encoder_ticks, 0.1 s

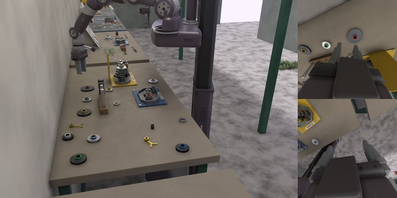R joints 54 12 23 119 1 26 -55, 240 -434 311, 0 0 -100, 0 -100 0, 94. L joints -12 70 11 60 0 40 1, 559 82 134, -1 0 -100, -20 -98 0, 38. Torso joints 925. Base. Camera -12 1515 648, 11 -90 -43, -99 -12 -1
2663,2185,2309,3403,2055,2342,1426,94,1911,2842,2168,2734,2046,2498,2056,38,925,0,0,2048

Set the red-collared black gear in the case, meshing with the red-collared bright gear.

2664,2185,2309,3404,2055,2342,1425,94,1887,2917,2162,2678,2046,2485,2078,38,925,0,0,2048
